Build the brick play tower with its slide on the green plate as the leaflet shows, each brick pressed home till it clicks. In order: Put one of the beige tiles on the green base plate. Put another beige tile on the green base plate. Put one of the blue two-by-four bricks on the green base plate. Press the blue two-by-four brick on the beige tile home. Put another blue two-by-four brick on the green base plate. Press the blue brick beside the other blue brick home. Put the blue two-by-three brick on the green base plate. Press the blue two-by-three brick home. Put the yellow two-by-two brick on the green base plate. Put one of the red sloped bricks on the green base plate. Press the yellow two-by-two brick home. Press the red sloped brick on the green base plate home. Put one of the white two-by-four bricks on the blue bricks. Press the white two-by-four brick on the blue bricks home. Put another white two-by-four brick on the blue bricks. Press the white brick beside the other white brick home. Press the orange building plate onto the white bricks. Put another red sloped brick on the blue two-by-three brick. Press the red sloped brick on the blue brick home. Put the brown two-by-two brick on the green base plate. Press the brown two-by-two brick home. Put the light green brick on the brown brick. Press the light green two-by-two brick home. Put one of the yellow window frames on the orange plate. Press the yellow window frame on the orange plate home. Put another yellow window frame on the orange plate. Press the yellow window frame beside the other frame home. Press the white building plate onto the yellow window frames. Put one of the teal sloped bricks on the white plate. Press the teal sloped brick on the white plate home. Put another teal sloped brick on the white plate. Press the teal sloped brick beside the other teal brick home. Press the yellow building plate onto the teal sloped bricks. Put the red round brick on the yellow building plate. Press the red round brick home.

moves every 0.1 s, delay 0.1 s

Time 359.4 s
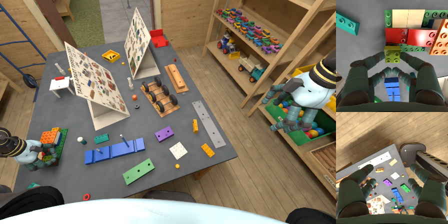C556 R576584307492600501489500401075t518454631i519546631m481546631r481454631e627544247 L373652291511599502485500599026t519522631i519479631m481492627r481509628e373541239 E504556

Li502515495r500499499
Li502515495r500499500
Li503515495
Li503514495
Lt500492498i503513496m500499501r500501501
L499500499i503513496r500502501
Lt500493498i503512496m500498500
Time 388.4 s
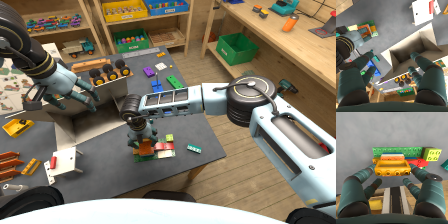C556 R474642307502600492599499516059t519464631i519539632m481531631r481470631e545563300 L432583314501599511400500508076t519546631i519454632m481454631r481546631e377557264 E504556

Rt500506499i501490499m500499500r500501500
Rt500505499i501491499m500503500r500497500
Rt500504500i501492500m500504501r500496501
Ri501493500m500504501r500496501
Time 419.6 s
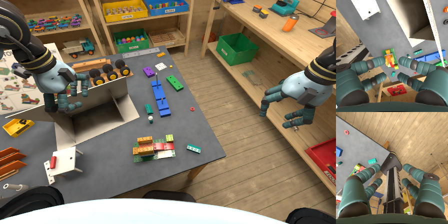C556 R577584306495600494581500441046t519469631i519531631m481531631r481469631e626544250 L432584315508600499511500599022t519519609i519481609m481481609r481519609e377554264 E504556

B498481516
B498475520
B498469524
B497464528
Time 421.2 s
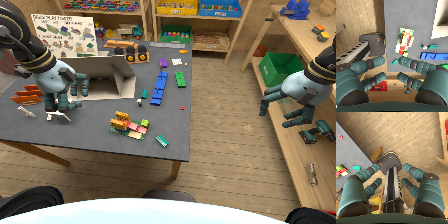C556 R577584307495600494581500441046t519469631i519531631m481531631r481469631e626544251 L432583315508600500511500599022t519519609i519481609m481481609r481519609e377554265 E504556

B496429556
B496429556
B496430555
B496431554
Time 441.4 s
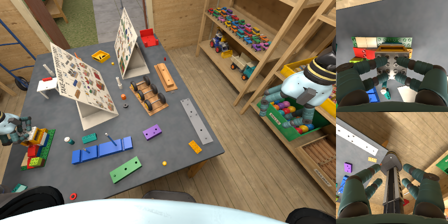C556 R577585307495600494581500441046t519469631i519531631m481531631r481469631e624544252 L340644315499600500481500598014t519515608i519484608m481486608r481514608e373557255 E504556

L498516500500500498500
L498515500500500494500
L498515500500500492500
L498515500501500491500
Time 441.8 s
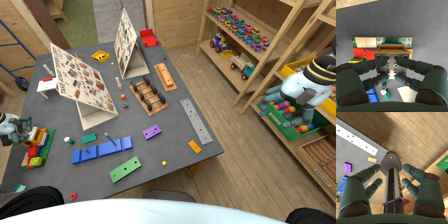C556 R576585307495600494581501441046t519469631i519531631m481531631r481469631e624544252 L339644316501600500481500598015t519515607i519484607m481485608r481514608e373558257 E504556

L498515500500500494500
L498515500499500500500
L498515500498500505500
L498515500498500508500
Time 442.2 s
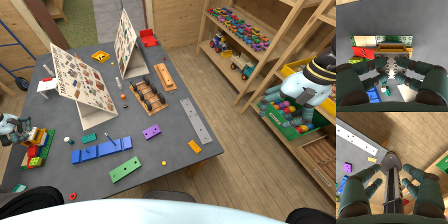C556 R576585307495600494581501441046t519469631i519531631m481531631r481469631e623544252 L339644316502600501481500598015t519515606i519484606m481485609r481513608e372558257 E504556

L498514500498500509500
L498514500498500508500
L498514500498500505500
L498514500499500500500
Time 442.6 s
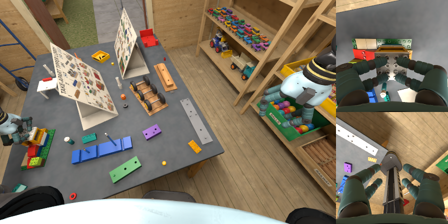C556 R576584307495600494581501441046t519469631i519531631m481531631r481469631e624544252 L339644316492600499481500598014t519515608i519484608m481485606r481514606e372557255 E504556

L498514500500500496500
L498514500500500493500
L498511500500500493500
L499506499
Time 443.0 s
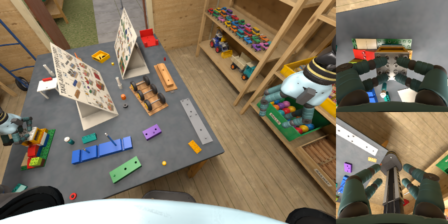C556 R576585307495600494581501441046t519469631i519531631m481531631r481469631e624544252 L339644316496600499481500598014t519515607i519484607m481485607r481514607e373558256 E504556

L500501499
L500498499
L501496499t500498499i500504498m500504498r500496498
Lt500500499i500500499m500500499r500500499
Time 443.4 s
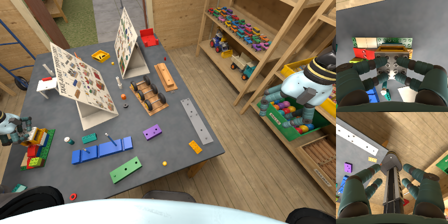C556 R577584307495600493581500441046t519469631i519531631m481531631r481469631e626544251 L341644315498600499481501598014t519515608i519484608m481486609r481514608e374556254 E504556

Lt500502499i500498499m500498499r500502499
hold
Lm500498500r500502500
Li500499500m500498500r500503500
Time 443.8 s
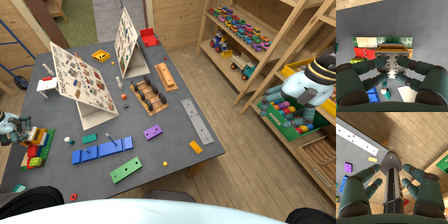C556 R577584307495600494581500441046t519469631i519531631m481531631r481469631e626544251 L341643314499600499481501598017t519517607i519483607m481484608r481515608e374556253 E504556

L500497499t500502501i500499501m500498501r500503501
L500493499t500502502m500498501
L500487499m500498501
L501481499i500499501r500501501
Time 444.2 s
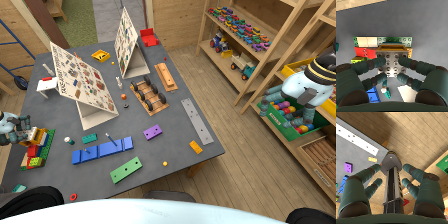C556 R577584307495600494581500441046t519469631i519531631m481531631r481469631e626544251 L341641314499600499481501598020t519519609i519482608m481482609r481518608e374555253 E504556

L501479499
L501481499
L501486499
L501492499
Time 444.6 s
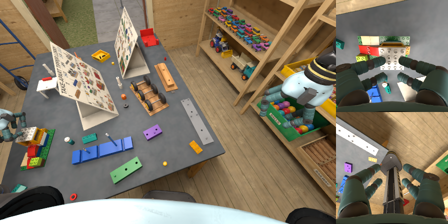C556 R577584307495600494581500441046t519469631i519531631m481531631r481469631e626544251 L341635315499600499481501598021t519519609i519481609m481481609r481519609e373552251 E504556

hold
hold
hold
L501491499
L501483499
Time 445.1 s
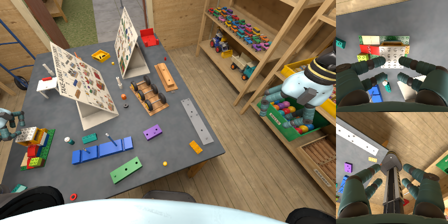C556 R577584307495600494581500441046t519469631i519531631m481531631r481469631e626544251 L341634314499600499481501598021t519519609i519481609m481481609r481519609e373552251 E504556

L500478499
L500479499
L501486499
L501492499
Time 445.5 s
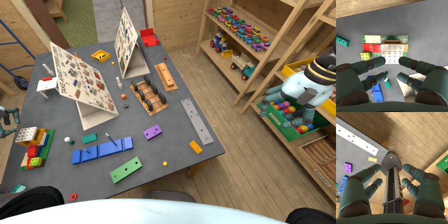C556 R577584307495600494581500441046t519469631i519531631m481531631r481469631e626544251 L341627315499600499481501598021t519519609i519481609m481481609r481519609e373549249 E504556

hold
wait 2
Li500499501
Lt500505507i500494507m500494507r500506507
Lt500519518i500480518m500480518r500520518
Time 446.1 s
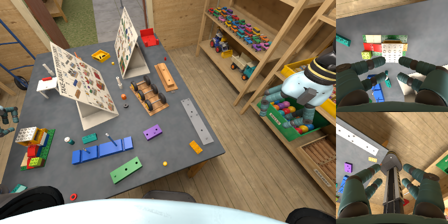C556 R577584307495600494581500441046t519469631i519531631m481531631r481469631e626544251 L341627314499600499481501598022t519519609i519481609m481481609r481519609e373549249 E504556

Lt500534522i500464522m500464522r500537522
Lt500539514i500463516m500463516r500537516
Lt500526505i500470506m500470506r500530506
Lt500514499i500483500m500483500r500517500
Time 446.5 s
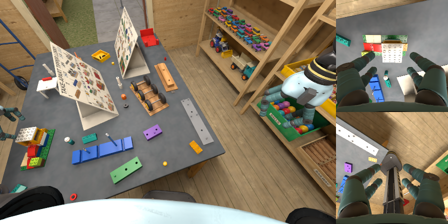C556 R577584307495600494581500441046t519469631i519531631m481531631r481469631e626544251 L341627314499600499481501598095t519557632i519446632m481446632r481554632e373549249 E504556

Lt500506499
hold
L502499498t500495500i500506500m500506500r500494500
L512495497501502500500t500487500i500512500m500512500r500488500
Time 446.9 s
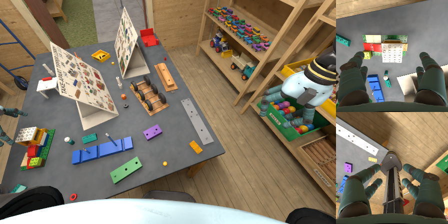C556 R577584307495600494581500441046t519469631i519531631m481531631r481469631e626544251 L341627314499600499481501598112t519566631i519434631m481434631r481566631e373549249 E504556

L524492495501507500500i500512500m500512500r500488500
L540495493500518499500t500489500i500511500m500511500r500489500
L553502491500529498500t500495500i500510500m500510500r500490500e499490484
L563511490500538497500t500495500i500504500m500504500r500496500e500493487
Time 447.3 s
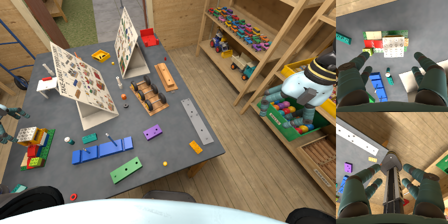C556 R577584307495600494581500441046t519469631i519531631m481531631r481469631e626544251 L350625313499600500493500600087t519551631i519448631m481448631r481552631e373544244 E504556

L568516490500543496500t500496500i500504500m500504500r500496500
L571521490499546496500t500498500
L572524492498547496500t500495500i500508500m500509500r500492500
L571527495498548496500t500498500i500501500m500502500r500499500
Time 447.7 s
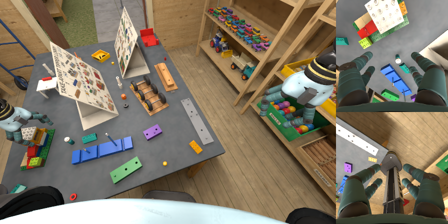C556 R577584307495600493581500441046t519469631i519531631m481531631r481469631e626544251 L372631311502600499541500591079t519547631i519452631m481453631r481548631e373543242 E504556

L569530499498547496500t500494500i500507500m500508500r500493500
L560532505498544497500t500501500i500498500m500498500r500501500
L550532510498538497500
L537529514498528498500
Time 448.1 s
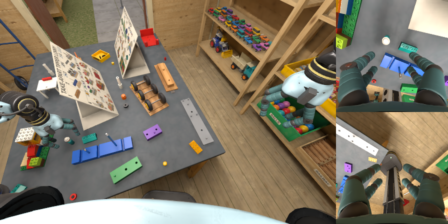C556 R577584307495600494581500441046t519469631i519531631m481531631r481469631e626544251 L394641312503600494582501557071t519544631i519456632m481457631r481543632e373552251 E504556

L526524515499517499500
L515516511
hold
L502502501501501500500
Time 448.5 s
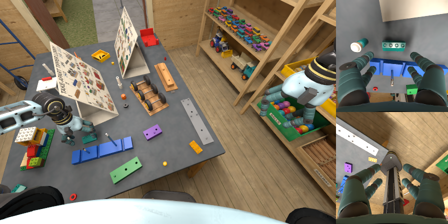C556 R577584307495600494581500441046t519469631i519531631m481531631r481469631e626544250 L402649316503600492592500539076t519546631i519454632m481455631r481545632e375560257 E504556

hold
hold
hold
hold
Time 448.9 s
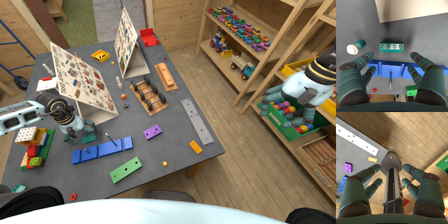C556 R577584307495600494581500441046t519469631i519531631m481531631r481469631e626544251 L403649316503600493592500539076t519546631i519454632m481455631r481545632e375560257 E504556

hold
L499499499
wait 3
L499506500
L499513500499500500500
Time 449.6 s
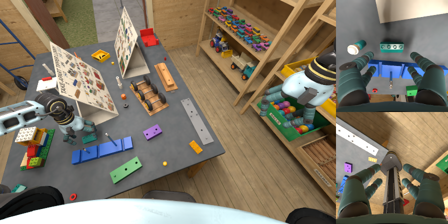C556 R577584307495600494581500441046t519469631i519531631m481531631r481469631e626544251 L402649316503600493592500539076t519546631i519454632m481455631r481545632e375560257 E504556

L499520499
L499522499
L500521499
L500518499
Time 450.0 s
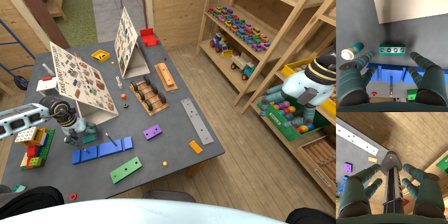C556 R577584307495600494581500441046t519469631i519531631m481531631r481469631e626544250 L402656316503600491592500539076t519546631i519454632m481455631r481545632e376564259 E504556

L500513499
L500509499t500494500i500505500m500505500r500495500
Lt500489500i500511500m500510500r500490500
Lt500497500i500504500m500504500r500496500
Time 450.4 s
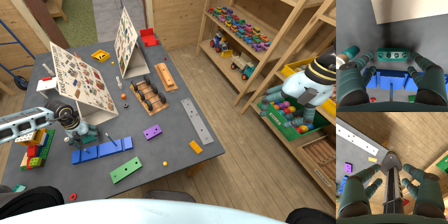C556 R577584307495600494581500441046t519469631i519531631m481531631r481469631e626544251 L402660317503600491592500539071t519543631i519456632m481457631r481543632e377566260 E504556

Lt500488499i500519498m500520498r500481498
Lt500498500i500503500m500503500r500497500
Lt500486498i500520497m500519497r500481497
Lt500476495i500534491m500527491r500472491
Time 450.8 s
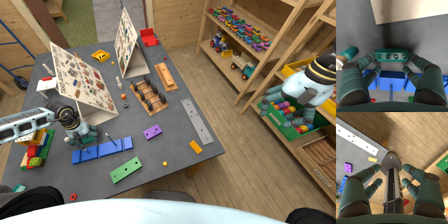C556 R577584307495600494581500441046t519469631i519531631m481531631r481469631e626544251 L402661317503600492592500539060t519538631i519462632m481469631r481532631e377566260 E504556

Lt500480496i500529493m500522493r500478493
Lt500487498i500521496m500504499r500496499
Lt500492499i500515498m500488504r500512504
Lt500495500i500511499m500483505r500517505
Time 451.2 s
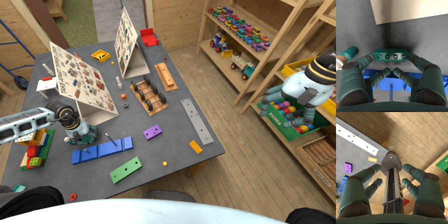C556 R577584307495600494581500441046t519469631i519531631m481531631r481469631e626544251 L402661317503600492592500539058t519536631i519462631m481488626r481512626e377566260 E504556

Lt500497500i500508499m500484503r500516503
Lt500498500i500505499m500488502r500512502
L500497499t500498500i500503499m500490501r500510501
L500494499t500499500i500502500m500493501r500507501
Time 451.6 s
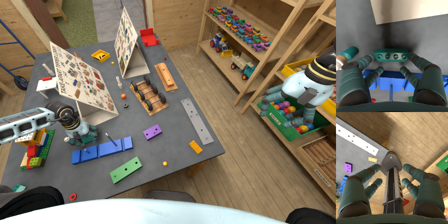C556 R577584307495600494581500441046t519469631i519531631m481531631r481469631e626544251 L402660317503600492592500539060t519537631i519461631m481470630r481530631e377566260 E504556

L498485498500497500500
L496474496500493500500t500495500i500508500m500503500r500497500
L490462493500483500500t500491499i500514498m500510498r500490498
L482454489500469500500t500487498i500521497m500517497r500483497
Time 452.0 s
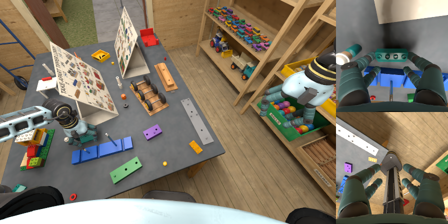C556 R577584307495600493581500441046t519469631i519531631m481531631r481469631e626544250 L401655316504600492590500543060t519537631i519461631m481467631r481533631e375561257 E504556

L474449485500455500500t500489499i500518498m500511498r500489498
L467446481500445499500t500493499i500512499m500501500r500499500
L462445479500440499500t500495499i500508499m500493501r500507501
L458445478499438499500t500497500i500506500m500490502r500510502e501457459
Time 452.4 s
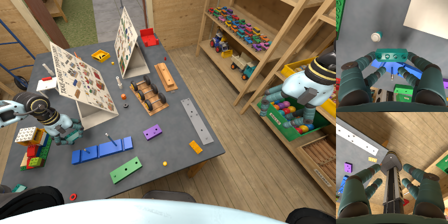C556 R577584307495600493581500441046t519469631i519531631m481531631r481469631e626544251 L392638311507600496557500582059t519537631i519462631m481478629r481522629e373546245 E504556

L455447480499437500500t500498500i500504500m500490501r500510501e504465460
L451450483499436500500t500499501i500503500m500492501r500508501
L447454489499437500500t500499500i500502500m500494500r500506500
L443460498499437499500t500497500i500505500m500499500r500501500
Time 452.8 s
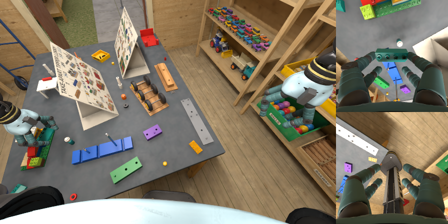C556 R577584307495600494581500441046t519469631i519531631m481531631r481469631e626544251 L377621305509600501487500599061t519538631i519461631m481467631r481533631e375535233 E504556

L441469511500438500500t500493499i500510499m500506499r500494499
L440480523500438500500t500489499i500518498m500514498r500487498
L442495532500438500500t500487498i500521497m500515497r500485497
L446511536500437500500t500486498i500520497
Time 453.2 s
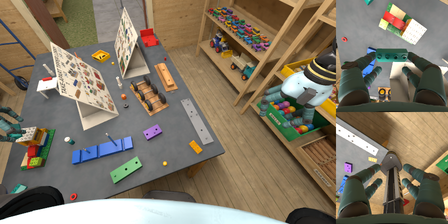C556 R577584307495600494581500441046t519469631i519531631m481531631r481469631e626544251 L357611309507600507424501565058t519537631i519462631m481474630r481527630e374536237 E504556

L455527532500440501500t500489499i500515498m500502500r500498500
L468539524500445501500t500492500i500512499m500495502r500505502
L480544515500456502500t500493500i500509499m500492502r500508502
L490542508500469502500t500494500i500508500m500492502r500508502
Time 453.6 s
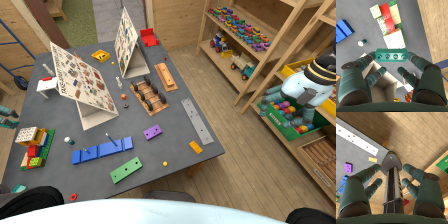C556 R577584307495600494581500441046t519469631i519531631m481531631r481469631e626544250 L342619319502600509400502502059t519537631i519462631m481477629r481523630e373547248 E504556

L496533503500482502500t500495500i500507500m500493501r500507501
Lt500496500i500506500m500495501
L501508499m500496500r500504500
Li500506499m500497500r500503500
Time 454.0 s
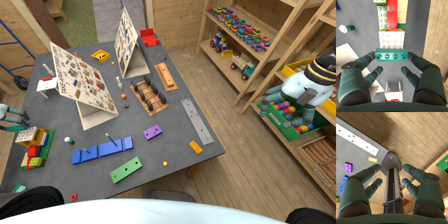C556 R577584307495600494581500441046t519469631i519531631m481531631r481469631e626544250 L340630321499600509402501480060t519536631i519461631m481470631r481530631e373551251 E504556

L501500499i500505500
Li500507499m500499500r500501500
Lt500494500i500510500m500503500r500497500
L500501500501501500500t500494499i500512499m500504499r500496499
L500504500503501500500i500511499
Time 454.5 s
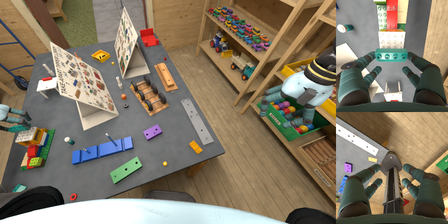C556 R577584307495600494581500441046t519469631i519531631m481531631r481469631e626544251 L340630321498600509402500481059t519536631i519461631m481469631r481531631e373551251 E504556

L500508500i500509499m500501500r500499500
L501511499t500495500i500508500m500499501r500501501
L501511499t500496500i500507500m500498501r500503501
L501509499i500506500m500497501
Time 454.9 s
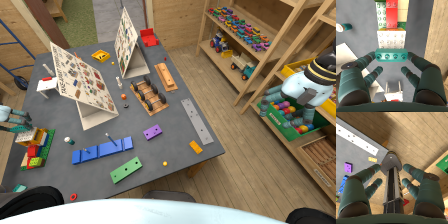C556 R577584307495600494581500441046t519469631i519531631m481531631r481469631e626544251 L340633321499599511402501481059t519536631i519461631m481470631r481530631e373552251 E504556

L500505499r500503500
L501502499i500505500m500498500
hold
Li500508500m500501500r500499500
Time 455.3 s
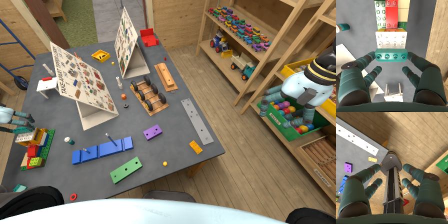C556 R577584307495600494581500441046t519469631i519531631m481531631r481469631e626544251 L340635321499599511402501481060t519536631i519460631m481468631r481533631e374553251 E504556

Lt500494499i500512499m500504499r500496499
Lt500493499i500513498m500506499r500494499
Li500511499m500504499
Lt500494500i500509499m500501500r500499500
Lt500495500i500507500m500498501r500502501
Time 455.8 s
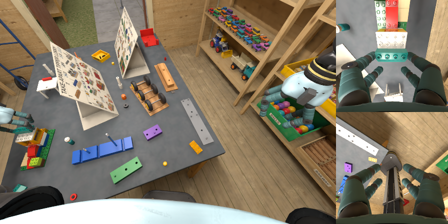C556 R577584307495600494581500441046t519469631i519531631m481531631r481469631e626544251 L340635321499599511402501481059t519536631i519461631m481472630r481528630e374553251 E504556

Lt500496500m500496501r500504501
Li500506500
Li500506500m500497500r500503500
Li500505500
Lt500497500m500498500r500502500
Lt500495500i500508500m500501500r500499500
Lt500494500i500512499m500504500r500496500
L501499498t500493499i500513498m500506499r500494499
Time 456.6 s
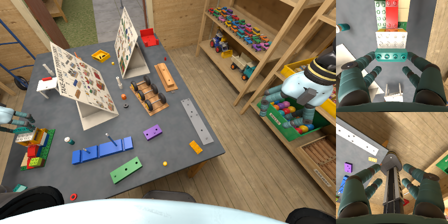C556 R577584307495600494581500441046t519469631i519531631m481531631r481469631e626544251 L340635321499599511402501481059t519536631i519461632m481469631r481531631e374553251 E504556

Li500511499m500504499r500496499
L501501498t500494499i500509499m500500499r500500499
L501502499t500495499i500507499m500497500r500503500
L501502499t500496500i500507500r500504501
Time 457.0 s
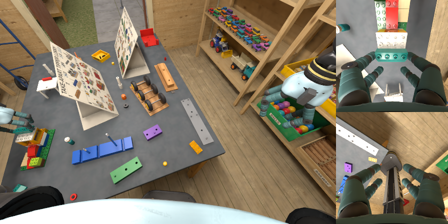C556 R577584307495600494581500441046t519469631i519531631m481531631r481469631e626544251 L340635321498599511402501481059t519536631i519461631m481471630r481529630e374553251 E504556

L501502499i500506500m500497501
Lm500497501r500503501
Lt500497500i500506500
L500500499
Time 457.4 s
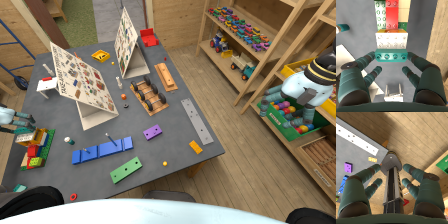C556 R577584307495600494581500441046t519469631i519531631m481531631r481469631e626544251 L340636321498599511402500481060t519536631i519460631m481468631r481532631e373553252 E504556

L500500499501500500500t500496500i500507500m500501500r500499500
Lt500495499i500509499m500502499r500497499
Li500510499m500503499
Li500509499
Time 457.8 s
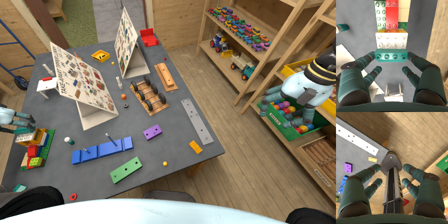C556 R577584307495600494581500441046t519469631i519531631m481531631r481469631e626544251 L340636321498599512402501481059t519536631i519460631m481469631r481531631e373553251 E504556

Lt500496500i500507500m500499500r500501500
L500498500i500506500
L500497500t500497500m500497500r500503500
L500498500i500506500
L500499499
